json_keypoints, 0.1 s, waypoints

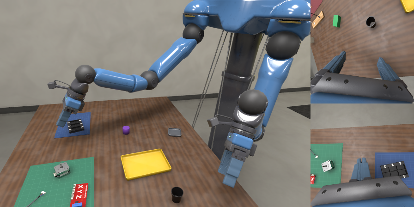R 791 -311 956, 48 -17 -86, -33 -95 0, 2. L 554 280 965, 49 8 -87, -76 -44 -47, 94. Base. Camera 994 402 1372, -65 -62 -43, -71 70 5
{"right": {"points": [733.3, -291.6, 1058.9, 794.8, -301.0, 955.7, 787.6, -321.9, 955.7]}, "left": {"points": [494.7, 270.6, 1069.0, 510.4, 255.1, 938.0, 597.4, 305.0, 992.2]}, "base": [0.0, 0.0, 0.000]}

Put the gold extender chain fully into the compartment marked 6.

{"right": {"points": [687.1, -328.2, 1037.0, 745.3, -339.2, 931.8, 735.0, -363.0, 931.8]}, "left": {"points": [494.7, 270.5, 1069.3, 509.7, 254.9, 938.2, 597.0, 305.0, 991.8]}, "base": [0.0, -0.1, 0.000]}
